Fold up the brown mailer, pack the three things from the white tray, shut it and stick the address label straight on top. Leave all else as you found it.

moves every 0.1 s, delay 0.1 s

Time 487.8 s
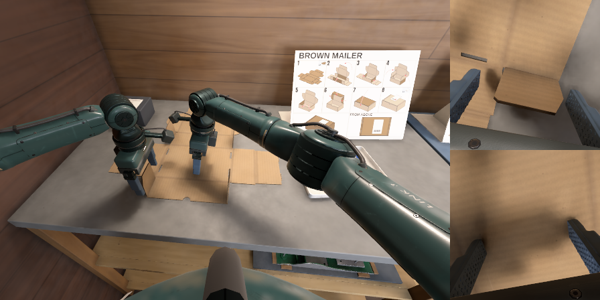C543 R480619362486599501509500600090e539559308 L447613338500600500490500400095e389555290 E500543

L503485515
L502481518
L502482521
L502485523
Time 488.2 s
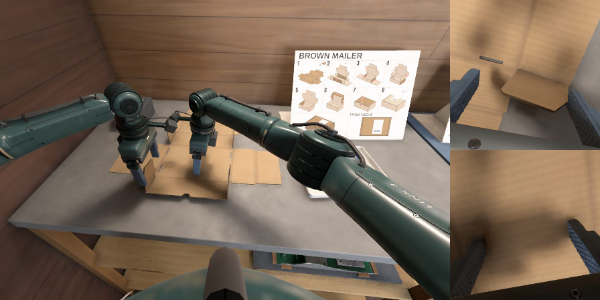C543 R480619363486599501509500600090e539559308 L448608344500600499490499400095e393553293 E500543

L502488524
L502492526
L503496527501500499500
L503501526e515494511
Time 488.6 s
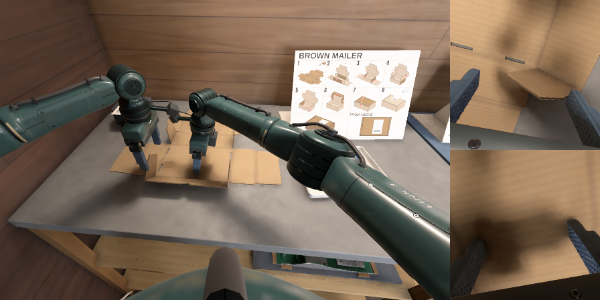C543 R480619363486599501510500600090e539559308 L449602352500600499490499400095e398551298 E500543

L502505524e515497510
L501507522e514499509
L501509519
L501509516
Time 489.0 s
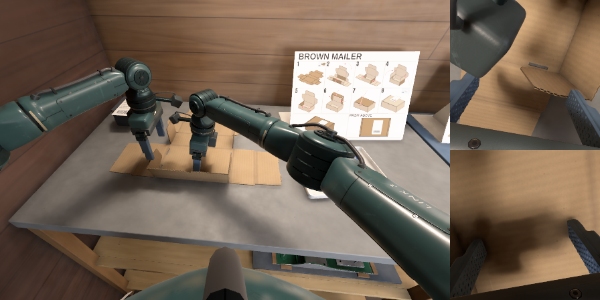C543 R480619363486599501509500600090e539560308 L450602362500600499490499400095e404550302 E500543

L500509513
L500507508
hold
hold
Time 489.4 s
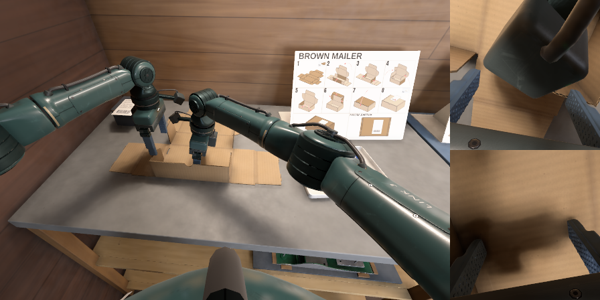C543 R480619363486599501509500600090e539560308 L450603366500600499490499400095e408550304 E500543

R502486499e510492504
R504464499500501500500
R503445499
R501445495501500500520
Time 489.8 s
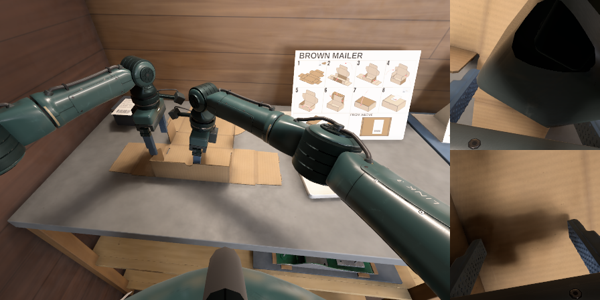C543 R481612362486599501510500600090e542556309 L451603366500600499490499400095e408549304 E500543

R498460484
R498480475
R497503475499500500500
R498519483e510511499
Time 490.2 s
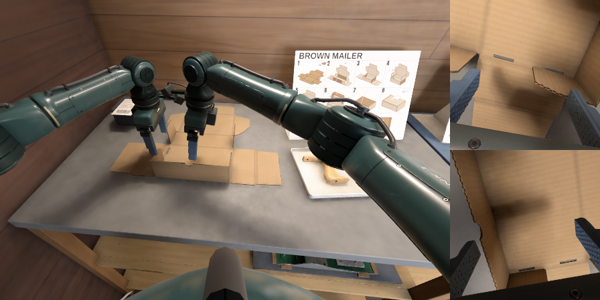C543 R480596356486599502510499599109e548551311 L450603366500600500490500400095e408549304 E500543

R499534494
R500540503
R501540510498500500500
R501534513496500501500
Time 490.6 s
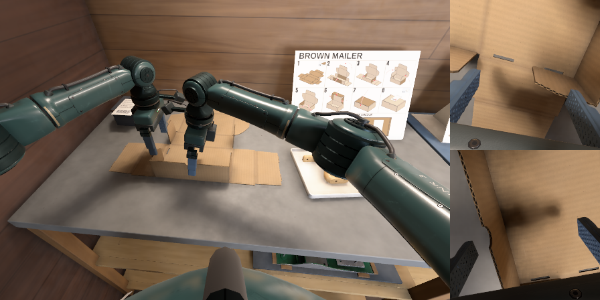C543 R480607352486599502510500599110e550557310 L450603366500600500490500400095e408549304 E500543

R501530511496499501500
R500525507
R500516503499500500500
L499505501500500500500
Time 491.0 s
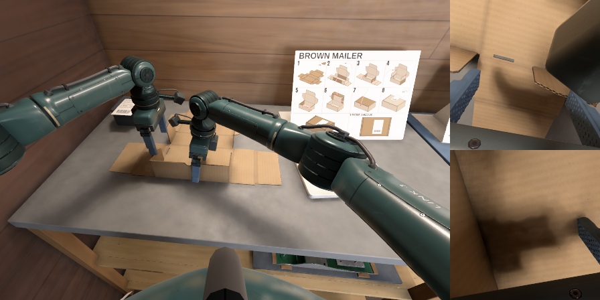C543 R480618356485599497509504600110e544561309 L450603367500600500490500400094e408549304 E500543

R501511502 L499506501
hold
L499503502500500500510
L500491508502500500500
